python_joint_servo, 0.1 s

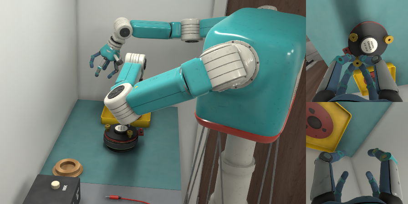R joints 67 24 -53 62 54 -72 34, 646 -120 212, 40 11 -91, 89 18 42, 70, tips 0 -41 123, 42 0 123, 0 42 123, -41 0 123. L joints 56 13 -59 85 -125 97 124, 413 15 126, 0 -1 -100, 61 79 -1, 17, tips 0 16 123, 14 0 123, 0 -14 123, -16 0 123. Torso joints 614. Base. Camera -169 1128 801, 37 -82 -44, -90 -44 7
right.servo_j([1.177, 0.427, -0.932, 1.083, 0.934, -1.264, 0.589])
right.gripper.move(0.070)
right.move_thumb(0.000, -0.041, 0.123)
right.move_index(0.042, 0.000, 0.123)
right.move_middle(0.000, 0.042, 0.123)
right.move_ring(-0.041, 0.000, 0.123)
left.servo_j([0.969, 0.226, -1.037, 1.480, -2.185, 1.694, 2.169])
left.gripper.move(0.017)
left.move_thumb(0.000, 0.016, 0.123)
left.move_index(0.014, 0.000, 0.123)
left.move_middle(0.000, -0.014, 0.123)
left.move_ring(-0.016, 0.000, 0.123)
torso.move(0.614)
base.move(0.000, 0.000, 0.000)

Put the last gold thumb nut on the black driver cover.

right.move_thumb(0.000, -0.042, 0.123)
right.move_index(0.042, 0.000, 0.124)
left.servo_j([0.968, 0.160, -0.981, 1.376, -2.240, 1.705, 2.456])
left.gripper.move(0.002)
left.move_thumb(0.000, 0.009, 0.120)
left.move_index(0.002, 0.000, 0.117)
left.move_middle(0.000, -0.003, 0.117)
left.move_ring(-0.004, 0.000, 0.117)
